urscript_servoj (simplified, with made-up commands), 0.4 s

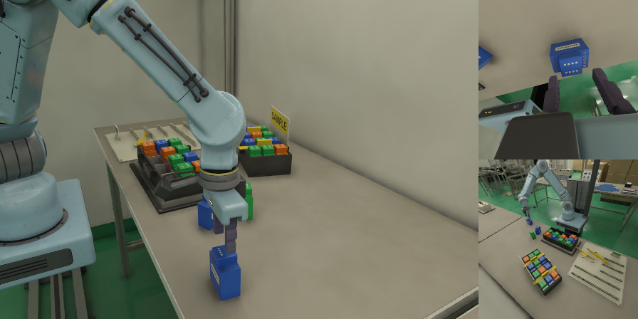R joints 70 33 33 113 -40 48 -26, 381 -330 105, 0 -1 -100, -11 -99 1, 48. Torso joints 530. Base. Camera 167 -788 441, 45 81 -38, 88 -48 1
servoj([1.2256, 0.5745, 0.5780, 1.9757, -0.7006, 0.8430, -0.4617])
rq_move(84)
set_torso([0.530])
set_base([0.000, 0.000, 0.0000])

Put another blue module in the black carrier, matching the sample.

servoj([1.1910, 0.6417, 0.5299, 1.9793, -0.7231, 0.7695, -0.4023])
